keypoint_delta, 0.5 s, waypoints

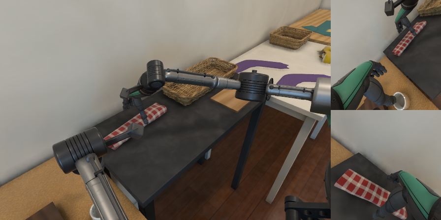R -119 492 613, 0 100 1, -72 0 70, 96, tips 17 -10 124, 21 105 125, 4 106 126, -12 107 122, -30 108 100. L -180 448 327, 0 100 1, 52 1 -85, 72, tips 15 -3 125, 21 -91 125, 4 -90 125, -12 -91 122, -28 -92 108. Base. Camera 1396, -1 61 79, 100 2 0

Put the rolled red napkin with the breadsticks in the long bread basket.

R501539503493500518507500483t498511501i500489501m499487500r500487500l502488506 L499500501500499502504500494t500500500i500500500m500500500r500500500l500500500 B501500500
